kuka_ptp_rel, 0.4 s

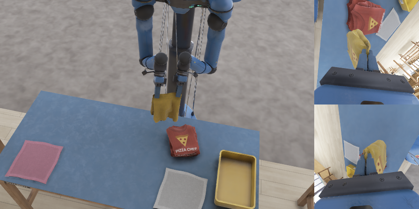R joints -35 -1 139 -18 -108 -83, 423 -56 327, 54 2 -84, -80 -29 -52, 8. L joints -38 -7 145 -19 -108 -46, 385 65 326, 55 -3 -83, 80 30 52, 7. Torso joints 783. Base. Camera 1607 190 1691, -63 -13 -77, -22 98 1

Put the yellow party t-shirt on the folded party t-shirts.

R: PTP_REL {A1 0.38, A2 -0.23, A3 0.24, A4 0.28, A5 0.12, A6 -0.17}
R: GRIP(4.7)
L: PTP_REL {A1 -0.48, A2 0.23, A3 -0.18, A4 -0.35, A5 -0.19, A6 0.21}
L: GRIP(4.6)
SET_base({forward -5.5, left 67.8, turn_left -0.19})
